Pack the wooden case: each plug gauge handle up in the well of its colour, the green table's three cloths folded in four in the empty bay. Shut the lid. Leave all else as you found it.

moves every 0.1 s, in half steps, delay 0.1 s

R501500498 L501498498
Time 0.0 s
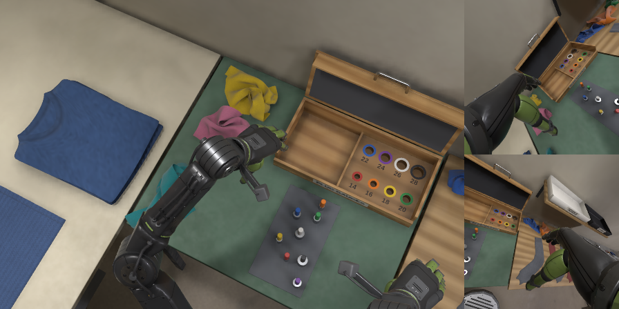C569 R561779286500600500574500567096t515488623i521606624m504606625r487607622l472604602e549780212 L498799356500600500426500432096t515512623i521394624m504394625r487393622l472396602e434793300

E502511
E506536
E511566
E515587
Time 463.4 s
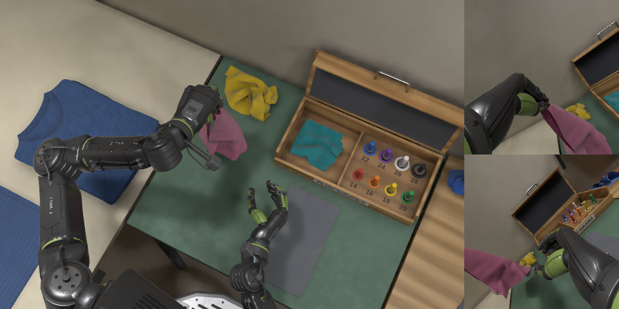C569 R497842353468518593595500532031t515524624i521570625m504570626r487570621l472573609e516862235 L473799390524586544459550424000t513460625i522451625m503450625r487453622l472451609e382803358

hold
hold
hold
hold
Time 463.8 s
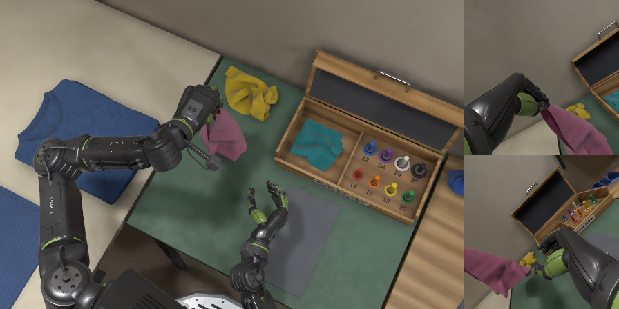C569 R497842353468518593595500532031t515524624i521570625m504570626r487570621l472573609e516862235 L473799390524586544459550424000t513460625i522451625m503450625r487453622l472451609e382803358

hold
hold
hold
hold
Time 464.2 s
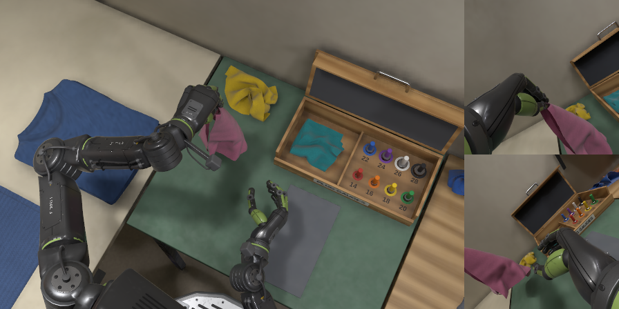C569 R497842353468518593595500532031t515524624i521570625m504570626r487570621l472573609e516862235 L473799390524586544459550424000t513460625i522451625m503450625r487453622l472451609e382803358

hold
hold
hold
hold
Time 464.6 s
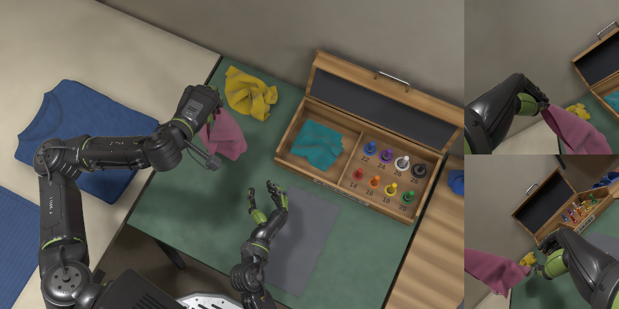C569 R497842353468518593595500532031t515524624i521570625m504570626r487570621l472573609e516862235 L473799390524586544459550424000t513460625i522451625m503450625r487453622l472451609e382803358

hold
hold
hold
hold
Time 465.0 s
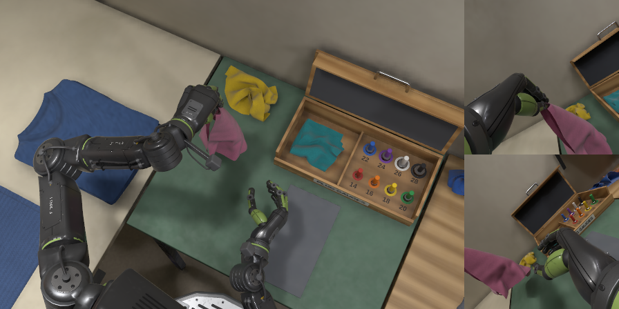C569 R497842353468518593595500532031t515524624i521570625m504570626r487570621l472573609e516862235 L473799390524586544459550424000t513460625i522451625m503450625r487453622l472451609e382803358

hold
hold
hold
hold
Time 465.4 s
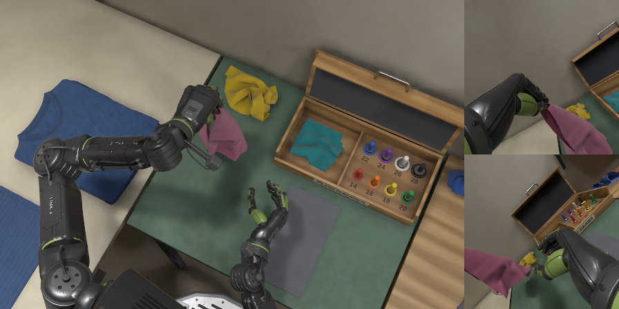C569 R497842353468518593595500532031t515524624i521570625m504570626r487570621l472573609e516862235 L473799390524586544459550424000t513460625i522451625m503450625r487453622l472451609e382803358

hold
hold
hold
hold
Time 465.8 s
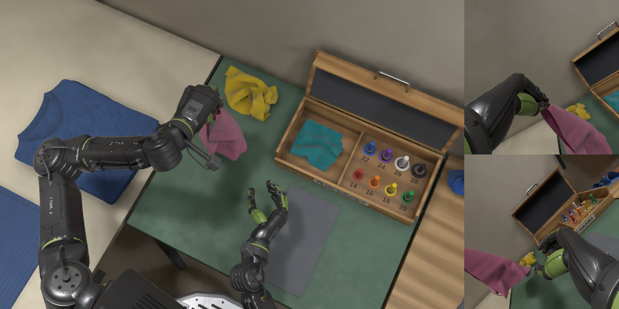C569 R497842353468518593595500532031t515524624i521570625m504570626r487570621l472573609e516862235 L473799390524586544459550424000t513460625i522451625m503450625r487453622l472451609e382803358

hold
hold
hold
hold
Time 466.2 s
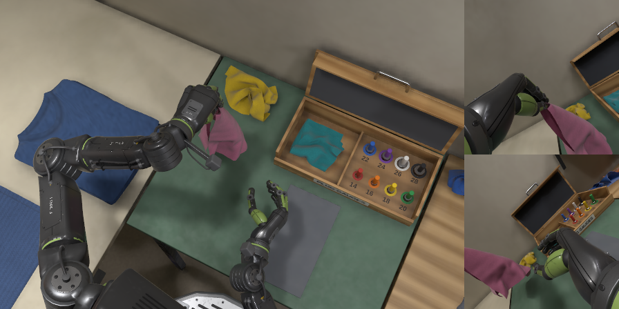C569 R497842353468518593595500532031t515524624i521570625m504570626r487570621l472573609e516862235 L473799390524586544459550424000t513460625i522451625m503450625r487453622l472451609e382803358

hold
hold
hold
hold
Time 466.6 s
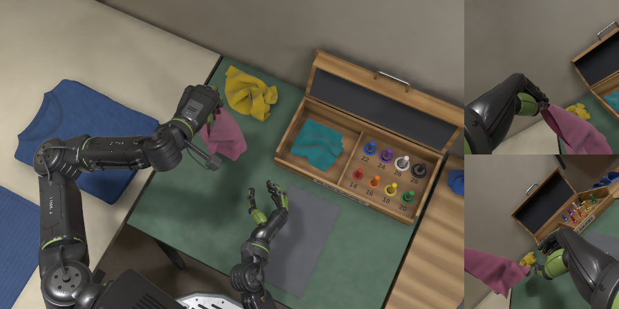C569 R497842353468518593595500532031t515524624i521570625m504570626r487570621l472573609e516862235 L473799390524586544459550424000t513459625i522451625m503450625r487453622l472451609e382803358

hold
hold
hold
hold
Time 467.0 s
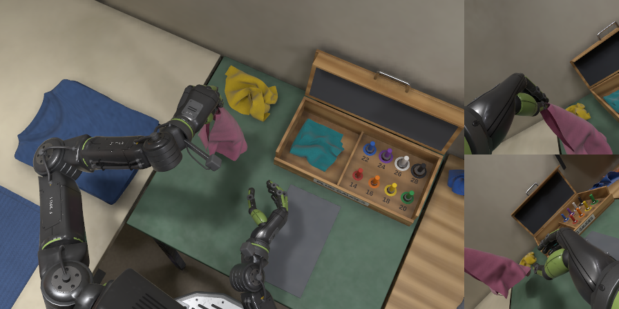C569 R497842353468518593595500532031t515524624i521570625m504570626r487570621l472573609e516862235 L473799390524586544459550424000t513460625i522451625m503450625r487453622l472451609e382803358

hold
hold
hold
hold
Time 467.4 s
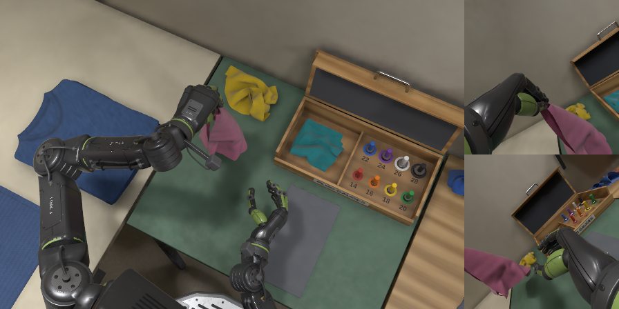C569 R497842353468518593595500532031t515524624i521570625m504570626r487570621l472573609e516862235 L473799390524586544459550424000t513459625i522451625m503450625r487453622l472451609e382803358

hold
hold
hold
hold
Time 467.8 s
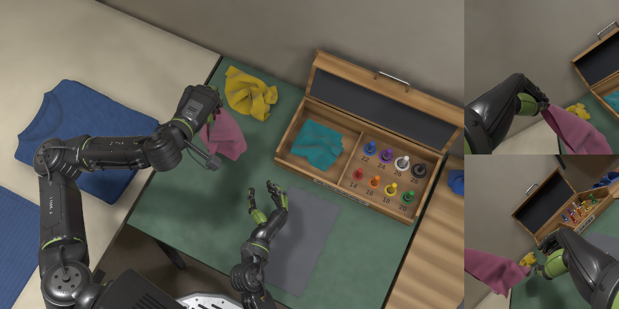C569 R497842353468518593595500532031t515524624i521570625m504570626r487570621l472573609e516862235 L473799390524586544459550424000t513459625i522451625m503450625r487453622l472451609e382803358

hold
hold
hold
hold
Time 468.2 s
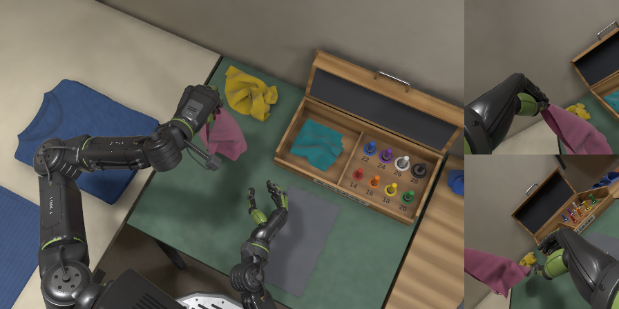C569 R497842353468518593595500532031t515524624i521570625m504570626r487570621l472573609e516862235 L473799390524586544459550424000t513459625i522451625m503450625r487453622l472451609e382803358

hold
hold
hold
hold
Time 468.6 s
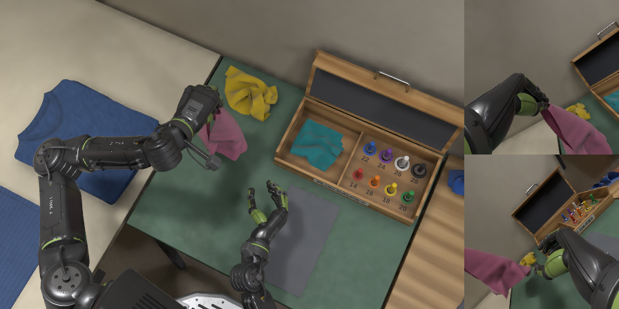C569 R497842353468518593595500532031t515524624i521570625m504570626r487570621l472573609e516862235 L473799390524586544459550424000t513459625i522451625m503450625r487453622l472451609e382803358

hold
hold
hold
hold
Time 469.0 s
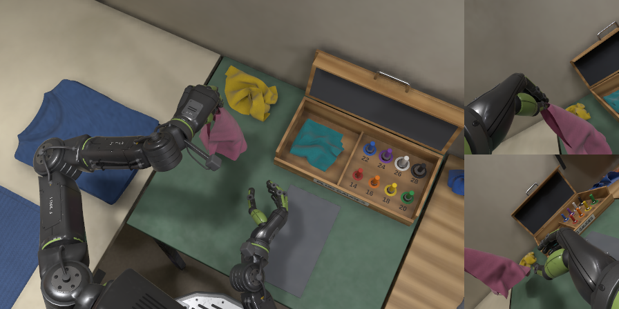C569 R497842353468518593595500532031t515524624i521570625m504570626r487570621l472573609e516862235 L473799390524586544459550424000t513459625i522451625m503450625r487453622l472451609e382803358

hold
hold
hold
hold
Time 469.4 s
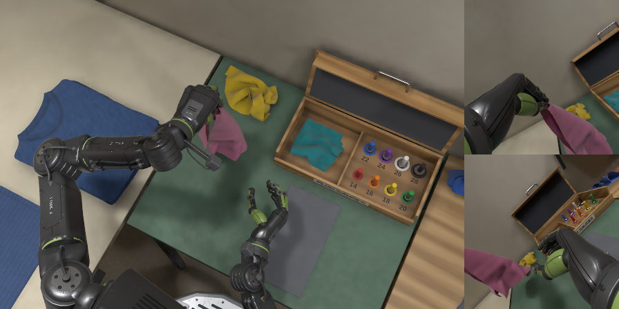C569 R497842353468518593595500532031t515524624i521570625m504570626r487570621l472573609e516862235 L473799390524586544459550424000t513459625i522451625m503450625r487453622l472451609e382803358

hold
hold
hold
hold
